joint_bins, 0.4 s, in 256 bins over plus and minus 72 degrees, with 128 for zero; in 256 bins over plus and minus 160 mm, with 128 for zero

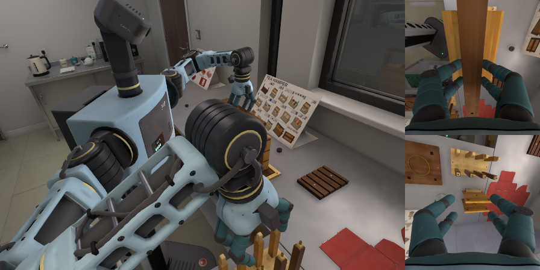R joints 106 78 -75 116 107 -101 -6, 412 -300 404, 19 15 -97, 64 73 24, 59, tips 18 -38 131, 19 38 131, -19 38 131, -19 -38 131. L joints 86 92 -71 131 -80 101 80, 334 340 302, 0 0 -100, 77 64 0, 27, tips 19 21 130, 19 -23 130, -19 -22 131, -19 21 131. Torso joints 782. Base. Camera 403 -533 753, -23 81 -54, 97 22 -9

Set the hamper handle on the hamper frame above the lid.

128 128 128 128 128 128 128 136 128 128 128 128 128 128 128 128 128 128 128 128 125 129 126 130 125 124 127 29 128 128 128 128 128 128 128 128 128 128 128 128 128 128 128 128
